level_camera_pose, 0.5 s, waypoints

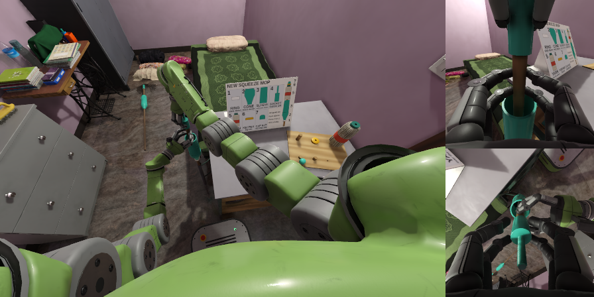R -187 588 512, 0 100 0, -56 0 -83, 28, tips 19 -22 146, 18 22 147, -18 22 147, -18 -22 146. L -189 683 507, 53 4 85, 85 0 -53, 15, tips 19 15 145, 18 -17 145, -18 -17 145, -18 15 146. Base. Camera 1599, 0 86 51, 100 0 0
R453647378500600500444500417028t500500500i500500500m500500500r500500500 L453671377553504585585500447015t500500500i500500500m500500500r500500500 B500500500

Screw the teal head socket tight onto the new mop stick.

R453647378501600500528500404000t500522493i500471489m500470489r500529490 L453671377553504585585500447001t500468481i499547463m499547465r499453465
